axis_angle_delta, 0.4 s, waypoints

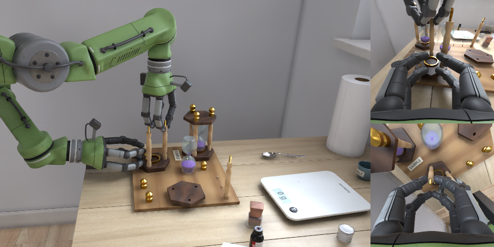R 493 104 127, 0 0 -100, -57 -82 0, 8, tips 19 -14 146, 18 9 147, -18 5 146, -18 -6 145. L 437 85 49, 98 11 -16, 11 -99 1, 13, tips 18 15 146, 18 -15 146, -18 -15 147, -18 15 147. Base. Camera 414 -733 506, 16 90 -41, 99 -16 4

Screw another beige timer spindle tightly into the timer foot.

right position: 1.1 0.9 0.0; rotation: 0.00 0.00 -1.00 43.8; gripper: 0.0; thumb: 0.0 1.1 -0.5; index: 0.0 -1.7 -0.8; middle: 0.0 -1.4 -0.7; ring: 0.0 1.4 -0.7
left position: -0.1 0.4 -1.0; rotation: -0.07 0.99 0.12 1.1; gripper: 1.4; index: 0.0 -0.1 0.1; middle: 0.0 -0.3 0.1; ring: 0.0 0.1 0.1
base: 0.0 0.0 0.0
